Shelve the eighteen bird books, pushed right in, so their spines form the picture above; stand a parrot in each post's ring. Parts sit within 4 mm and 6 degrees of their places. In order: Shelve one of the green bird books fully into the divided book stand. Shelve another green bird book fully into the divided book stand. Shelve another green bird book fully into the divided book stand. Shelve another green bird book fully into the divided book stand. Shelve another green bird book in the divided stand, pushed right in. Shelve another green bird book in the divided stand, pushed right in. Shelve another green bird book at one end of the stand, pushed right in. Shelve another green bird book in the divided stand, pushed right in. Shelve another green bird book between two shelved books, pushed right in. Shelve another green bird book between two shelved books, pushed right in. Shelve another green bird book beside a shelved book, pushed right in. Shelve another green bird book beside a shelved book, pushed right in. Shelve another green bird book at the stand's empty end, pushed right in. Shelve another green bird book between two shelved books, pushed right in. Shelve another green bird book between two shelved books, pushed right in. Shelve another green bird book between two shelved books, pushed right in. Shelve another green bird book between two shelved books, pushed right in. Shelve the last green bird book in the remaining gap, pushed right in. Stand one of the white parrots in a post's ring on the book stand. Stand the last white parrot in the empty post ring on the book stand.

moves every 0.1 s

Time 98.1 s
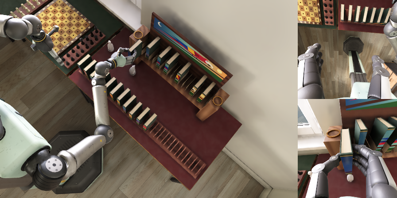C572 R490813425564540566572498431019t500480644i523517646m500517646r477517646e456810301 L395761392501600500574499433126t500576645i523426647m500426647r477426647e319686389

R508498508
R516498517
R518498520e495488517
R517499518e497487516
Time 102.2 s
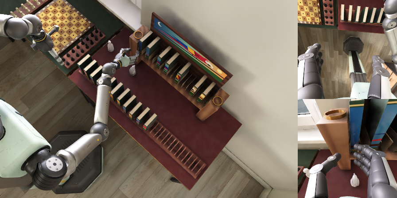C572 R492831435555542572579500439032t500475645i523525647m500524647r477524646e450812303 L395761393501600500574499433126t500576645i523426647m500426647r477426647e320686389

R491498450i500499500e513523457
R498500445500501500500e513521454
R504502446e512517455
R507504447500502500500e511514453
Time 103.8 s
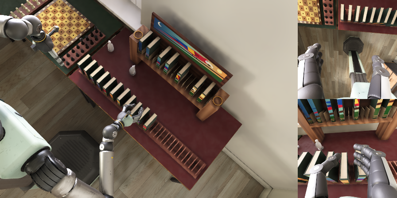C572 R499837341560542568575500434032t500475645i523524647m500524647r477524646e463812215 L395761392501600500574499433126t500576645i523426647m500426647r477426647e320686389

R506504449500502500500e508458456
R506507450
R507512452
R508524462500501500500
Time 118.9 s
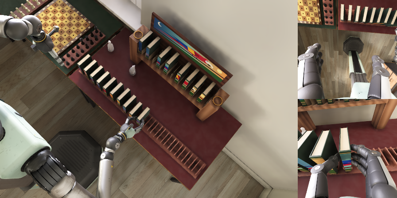C572 R502858331561543567574500432020t500477645i523515647m500516645r477516646e458810207 L396761392500600500574500433126t500576645i523426647m500426647r477426647e320686389

R499496499i500485494r500486495
R499483500t500524490m500490497
R501467502e513487497
R506458510e518487503
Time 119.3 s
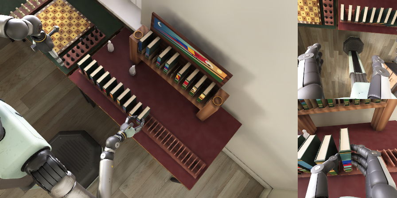C572 R503852331561543566573500432020t500478644i523515647m500515645r477515646e460808206 L396761392500600500574500433126t500576645i523426647m500426647r477426647e320686389

R512457519501500499500e517494512
R518463529501501498500e514505523
R522470535
R521471540500501498500
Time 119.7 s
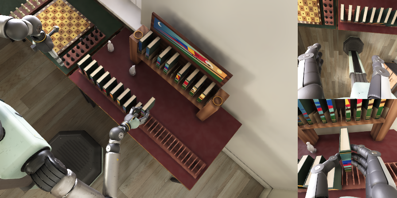C572 R511836343563541566573499431020t500478644i523515647m500515646r477515646e467808215 L396761392500600500574500433126t500576645i523426647m500426647r477426647e320686389

R516472540
R509471542
R502470543
R495471543e506507551
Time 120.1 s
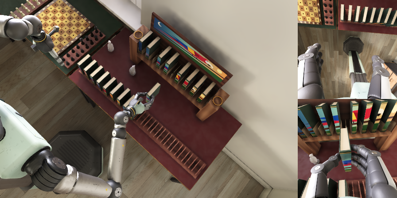C572 R516826359564541565572498431020t500478644i523515647m500515646r477515646e470815235 L396761392500600500574500433126t500576645i523426647m500426647r477426647e320686389

R491472542e506503550
R491475540
R493480534
R500485528
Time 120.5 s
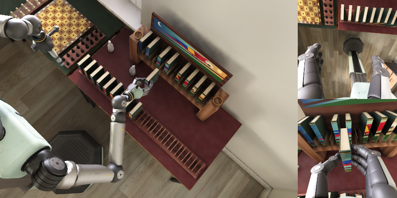C572 R514815378564541565572498431020t500478644i523515647m500515646r477515646e472816255 L396761392500600500574500433126t500576645i523426647m500426647r477426647e320686389

R507492521501501500500
R511496515
R510498511
R507499507
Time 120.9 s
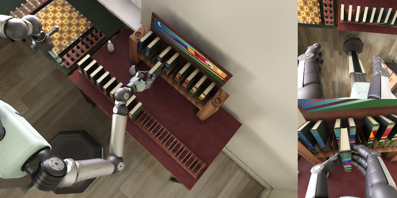C572 R518812388564541565572498430020t500478644i523515647m500515646r477515646e471815264 L395761392500600500574500433126t500576645i523426647m500426647r477426647e319686389

R504499504
hold
hold
hold
hold
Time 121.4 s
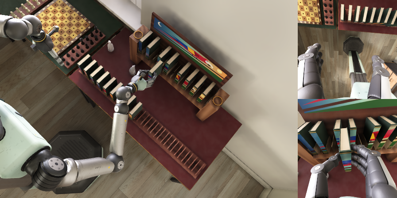C572 R519812389564540565572498430020t500478644i523515647m500515646r477515646e471815265 L395761392501600500574499433126t500576645i523426647m500426647r477426647e319686389

hold
hold
R499499498
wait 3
R501499499500501500500
R502500500
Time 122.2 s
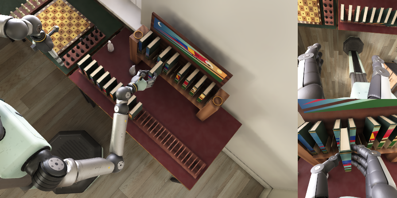C572 R519812389565541565571498430020t500478644i523515647m500515646r477515646e471815265 L395761392501600500574499433126t500576645i523426647m500426647r477426647e319686389

R501500501500501500500
R502499502
R504498505t500523491m500489496e502496507
R506498507e502496509
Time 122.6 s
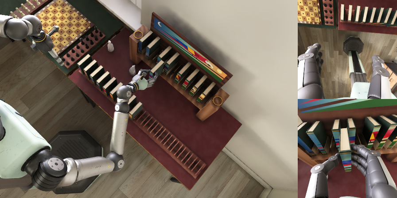C572 R521813390565541564571498429020t500478644i523515647m500515646r477515646e472814267 L395761392500600500574500433126t500576645i523426647m500426647r477426647e319686389

R504499504e501498507
Re500500503
hold
hold
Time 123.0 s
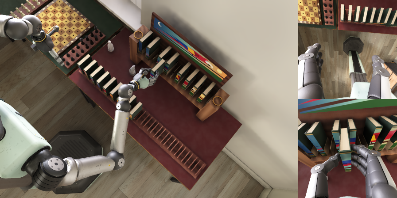C572 R522813392565541564571498429020t500478644i523515647m500515645r477515646e472814268 L396761392500600500574499433126t500576645i523426647m500426647r477426647e319686389

R509498509
R519498521
R521498525e501488528
R519500522e502488524
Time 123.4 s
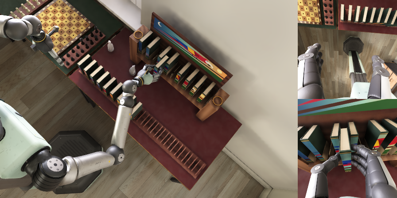C572 R529813399565541564571498429020t500478644i523515647m500515645r477515646e472811276 L395761392501600500574500433126t500576645i523426647m500426647r477426647e320686389

R514503515e501491518
R507506508e499496511
R502503502e500498505
R499500499
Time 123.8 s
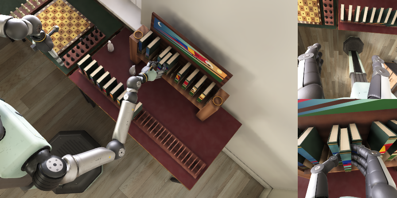C572 R533814404565541564571498429020t500478644i523515647m500515645r477515646e472809280 L395761392501600500574499433126t500576645i523426647m500426647r477426647e319686389

R500500499
hold
Rt500518494i500488496m500492497r500490497
Rt500506498i500496499m500497499r500496499
